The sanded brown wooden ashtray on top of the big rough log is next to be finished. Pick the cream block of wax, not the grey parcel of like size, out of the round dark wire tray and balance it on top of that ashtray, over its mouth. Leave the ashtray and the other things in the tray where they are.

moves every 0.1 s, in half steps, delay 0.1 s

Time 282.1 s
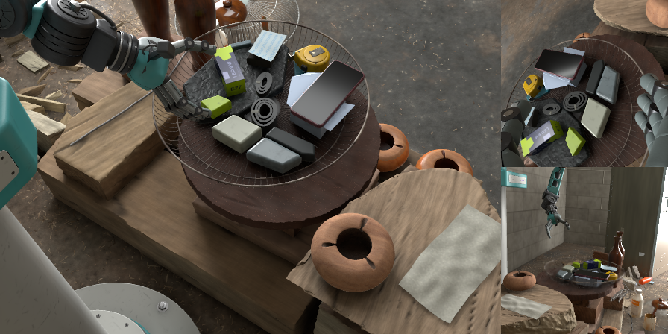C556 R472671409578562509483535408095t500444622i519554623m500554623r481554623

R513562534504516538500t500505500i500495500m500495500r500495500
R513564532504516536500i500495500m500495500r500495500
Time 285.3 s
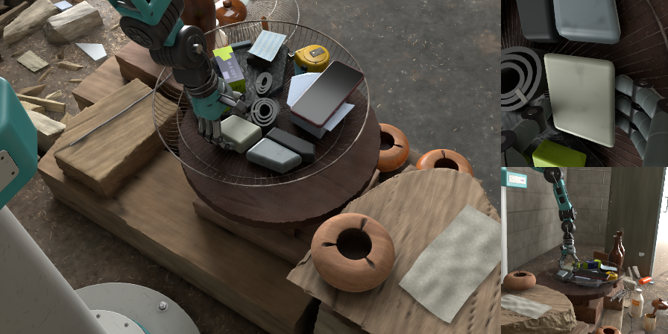C556 R479719423533594496443517420053t500464622i519532623m500532623r481533623

Rt500517497i500495499m500494499r500494499
Rt500522496i500492499m500491499r500491499
Rt500520496i500491499
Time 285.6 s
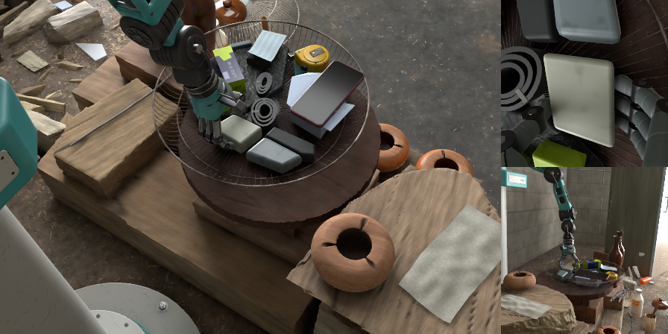C556 R479719423533594496443517420052t500465622i519532623m500532623r481533623

Rt500520496i500489499m500489499r500489499
hold
hold
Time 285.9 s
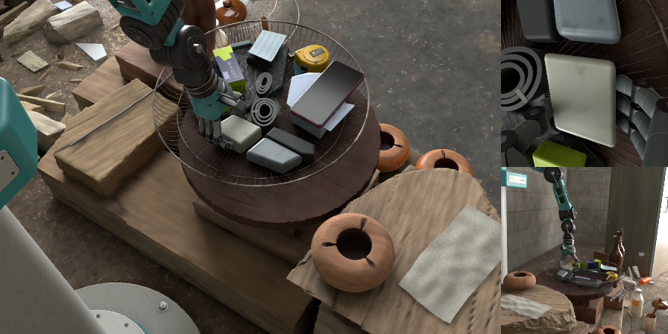C556 R479719423533594496443517420050t500467622i519531623m500532623r481532623

R500486500m500489498r500489498
R500466500
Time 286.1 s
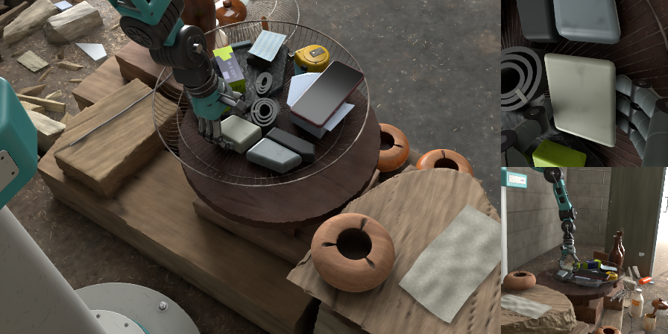C556 R479719423533594496443517420050t500467622i519531623m500532623r481532623

R504440499500502500500
R508420492500504500500
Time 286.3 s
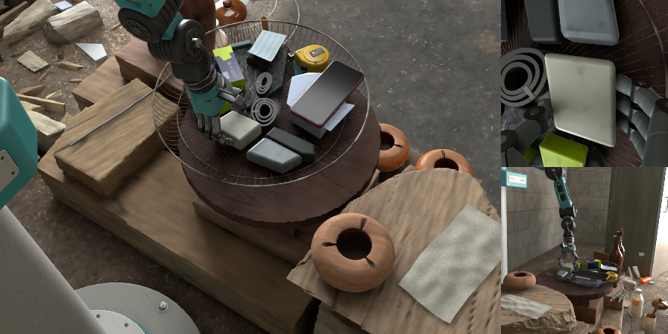C556 R479715423533594496443517420050t500467622i519531623m500532623r481532623

R522410474500512502500
R537410455499522504500
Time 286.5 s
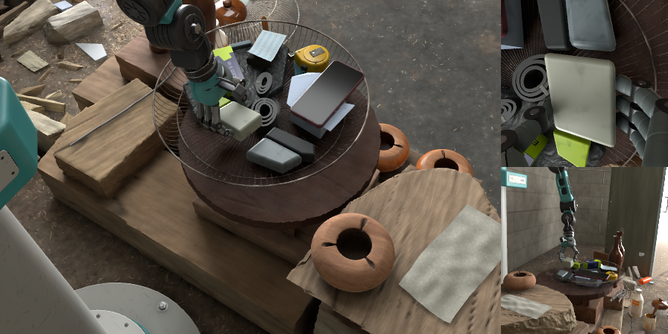C556 R480706422533594496441517421050t500467622i519531623m500532623r481532623

R553426436499530504500
R560446423502534502500
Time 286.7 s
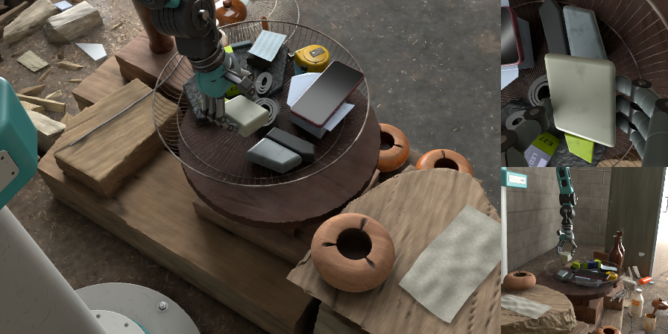C556 R487695414530595492431516429050t500467622i519531623m500532623r481532623

R566464414502536502500
R570474413500538502500
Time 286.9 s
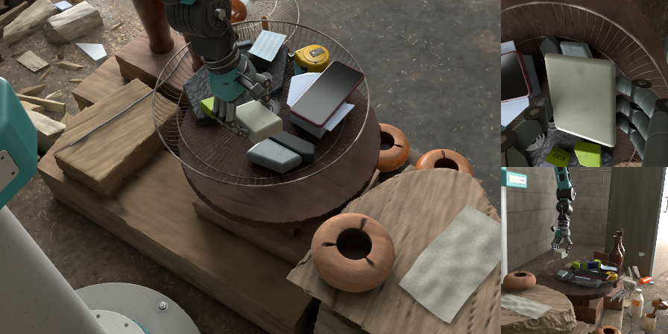C556 R491692407529595490425516436050t500467622i519531623m500532623r481532623

R573484412498540502500
R570490413498540500500
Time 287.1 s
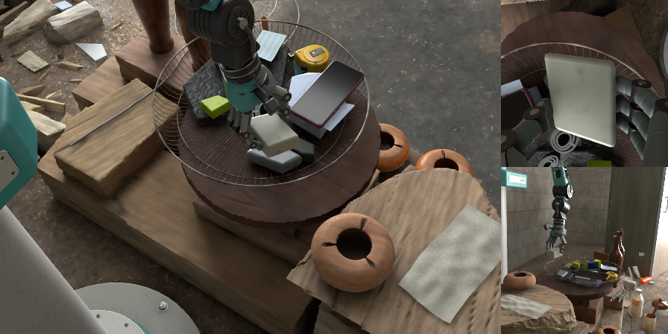C556 R499689398526595485416515447050t500467622i519531623m500532623r481532623

R570496413498538500500
R571500411498538500500
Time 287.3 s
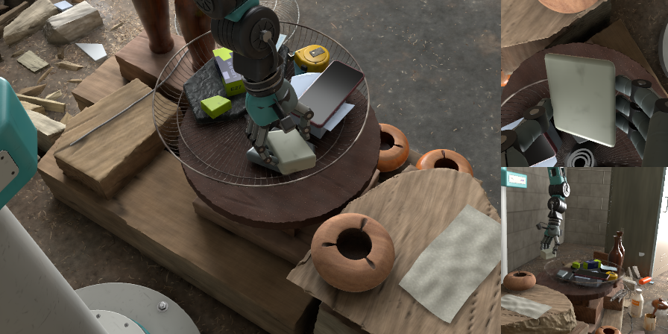C556 R506689388524595481410515460050t500467622i519531623m500532623r481532623

R573504410498536498500
R571508409497534497500
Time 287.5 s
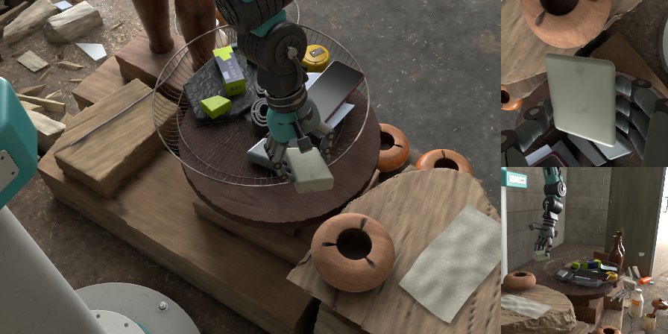C556 R514689379521595478405515473050t500467622i519531623m500532623r481532623

R568512415497530497500
R560516423498524498500
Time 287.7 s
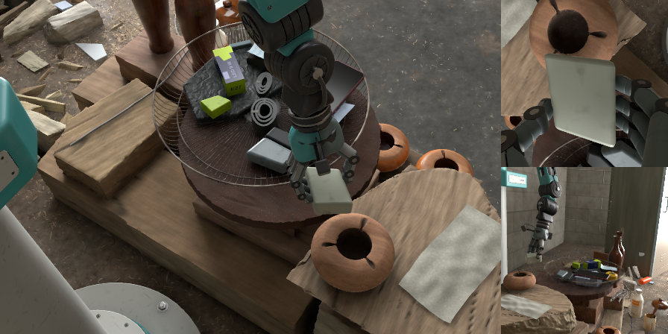C556 R521690369519595474402515484050t500467622i519531623m500532623r481532623

R547516443498516498500
R531514462
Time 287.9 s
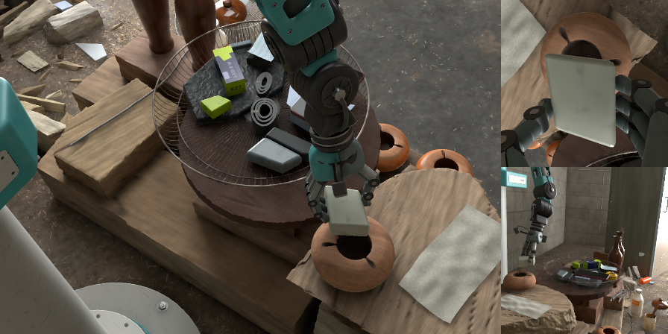C556 R527692361518594472402516492050t500467622i519531623m500532623r481532623

R515508481
hold
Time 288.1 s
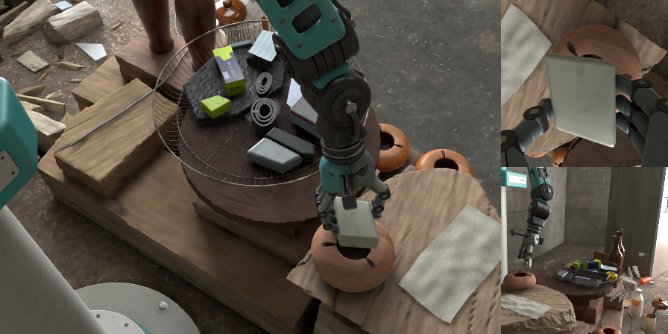C556 R530693358517594472402516493050t500467622i519531623m500532623r481532623

hold
R501512496
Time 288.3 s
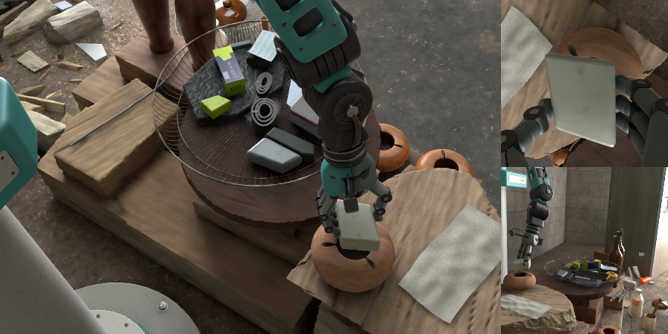C556 R530693358518594472402516493050t500467622i519531623m500532623r481532623

R502522492
R502526490
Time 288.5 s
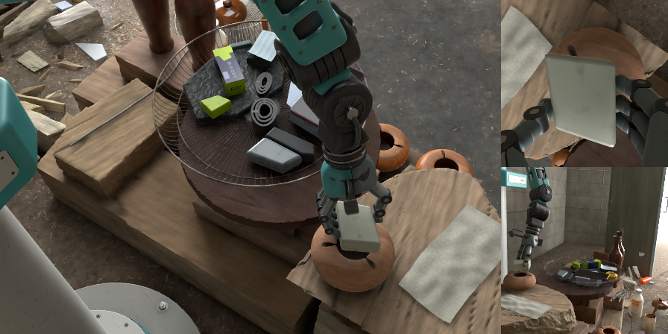C556 R530695357518594472402516493050t500467622i519531623m500532623r481532623

R501522494
R498520498
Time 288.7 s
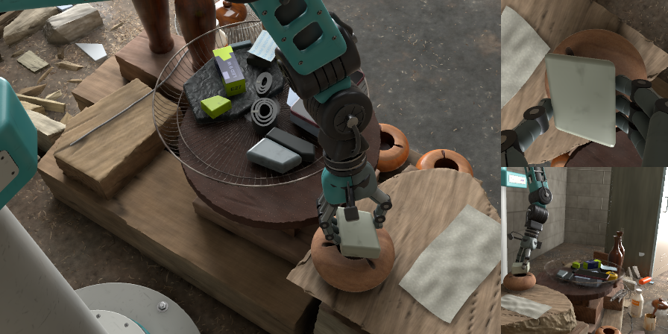C556 R531698356518594472402516493050t500467622i519531623m500532623r481532623

R500514500
R500508500
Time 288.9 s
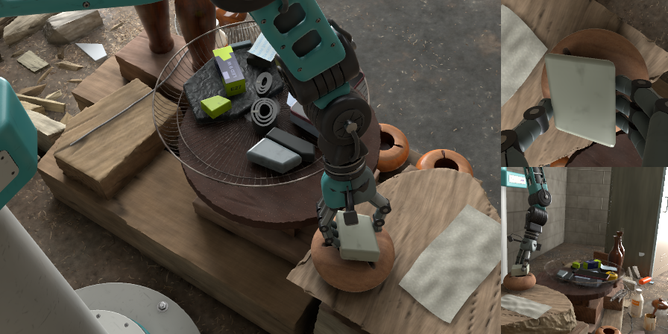C556 R530700356518594472402516493050t500467622i519531623m500532623r481532623

hold
hold
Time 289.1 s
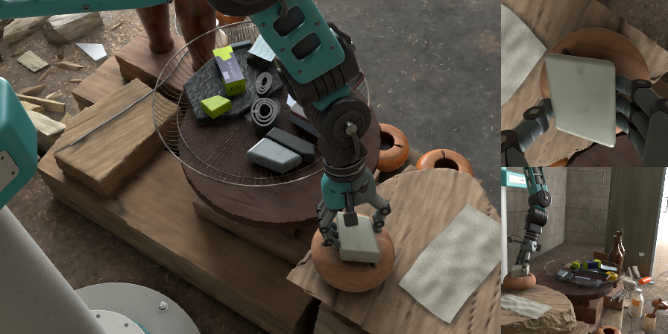C556 R531700356518594472402516493050t500467622i519531623m500532623r481532623

R498502500t500515498i500492499m500492499r500492499
Rt500505500i500497500m500497500r500497500
Rt500499500i500501500m500501500r500501500
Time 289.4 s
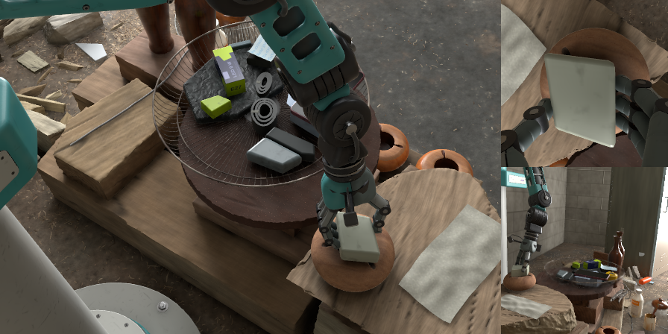C556 R530700356518594472402516493050t500466622i519531623m500532623r481532623

R500502500
Ri500501500m500501500r500501500
Rt500500499i500501500m500501500r500501500
Rt500498500i500504500m500503500r500503500
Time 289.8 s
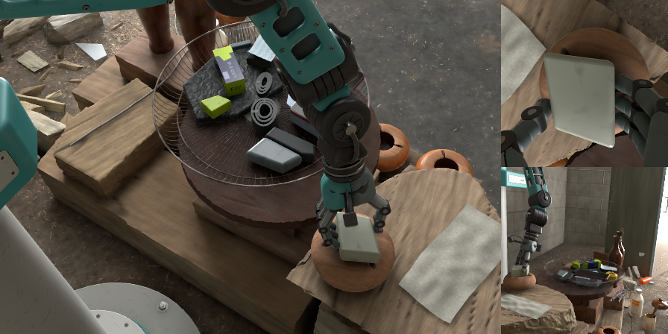C556 R530700356518594472402516493054t500464622i519533623m500533623r481534623

Rt500495500i500506500m500506500r500506500
Rm500505500r500504500
Rt500497500m500503500
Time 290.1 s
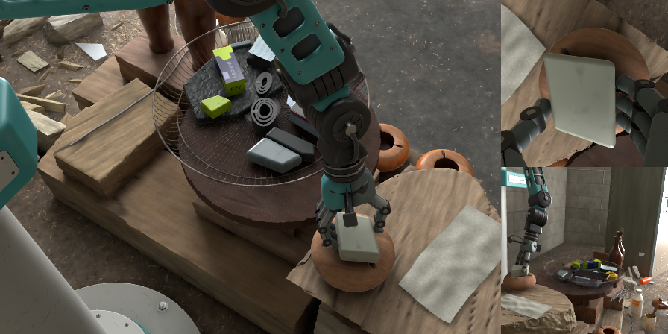C556 R530700356518594472402516493057t500463622i519535623m500535623r481536623

R500498500
R500484500t500498500i500502500m500502500r500502500
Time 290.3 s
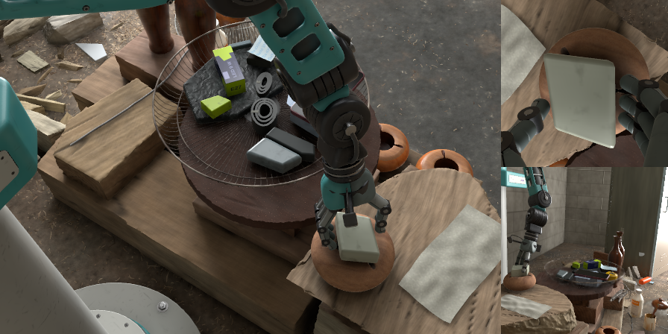C556 R530700356518594472402516493062t500460622i519538623m500538623r481538623

R500468502
R499444506t500495500i500505500m500505500r500505500
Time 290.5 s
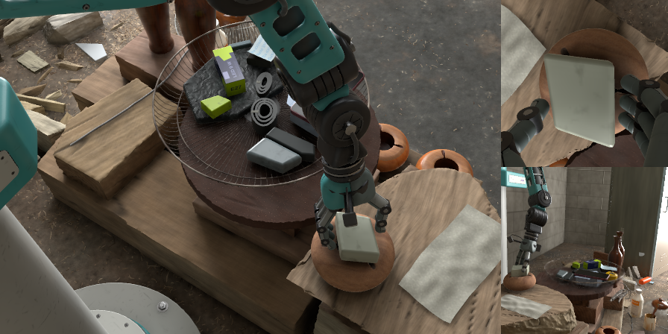C556 R530699356518594472402516493063t500460622i519538623m500538623r481538623

R496428509t500499500i500502500m500502500r500502500
R491416514t500496500i500504500m500504500r500504500
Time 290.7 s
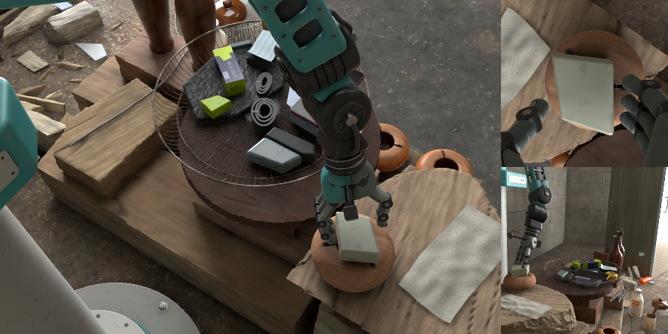C556 R530694357518594472402517493066t500459622i519540624m500540623r481540623

R488418518t500499500i500501500m500501500r500501500
R490434516t500495500i500504500m500504500r500504500
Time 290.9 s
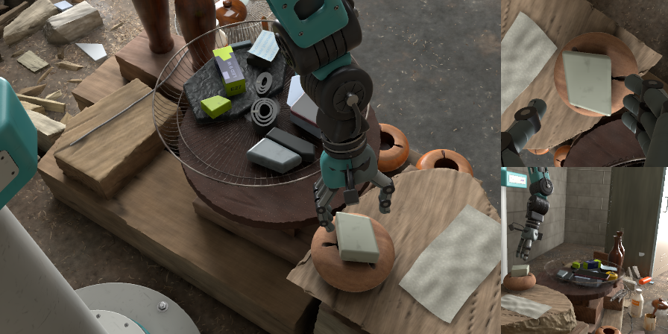C556 R529685358518594472402517493069t500457622i519542624m500541623r481541623

R493458513t500494500i500506500m500506500r500506500
R494480507
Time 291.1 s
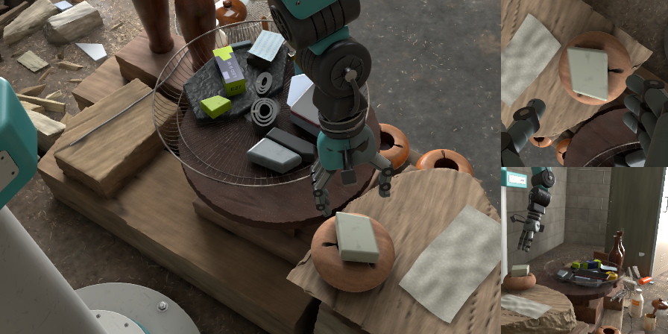C556 R528678360518594472402517493071t500456622i519543624m500543623r481543623

hold
hold
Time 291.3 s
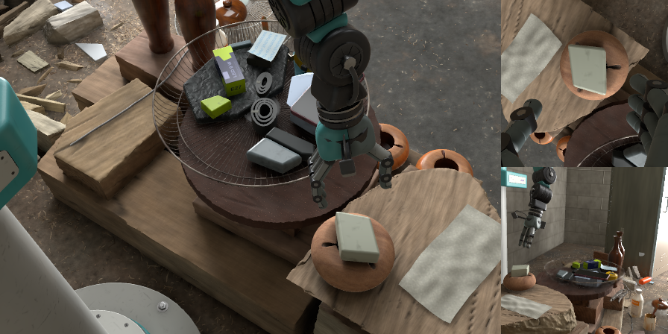C556 R528675361518594472402517493079t500453622i519547624m500547623r481547623

hold
hold
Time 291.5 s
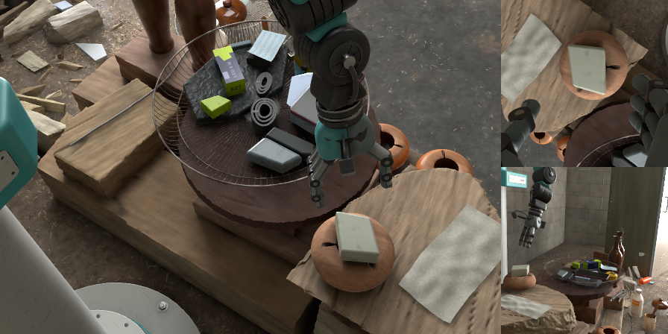C556 R527675361518594472402517493081t500452622i519548624m500548623r481548623

hold
hold
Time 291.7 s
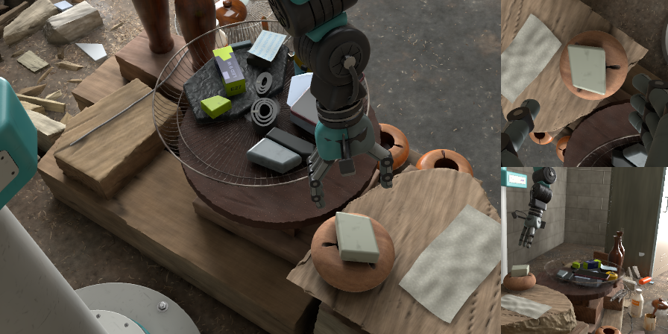C556 R528675361518594472402517493082t500451622i519548624m500548623r481548623

hold
hold
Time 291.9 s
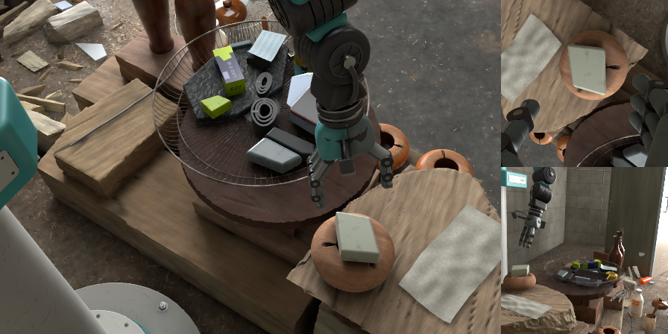C556 R528675361518594472402517493082t500451622i519548624m500548623r481548623

hold
hold
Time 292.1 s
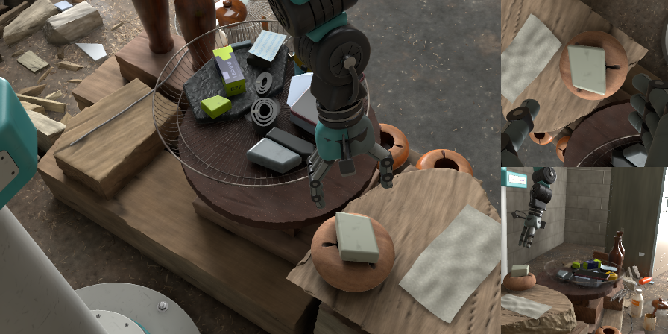C556 R528675361518594472402517493082t500451622i519548624m500548623r481548623

done
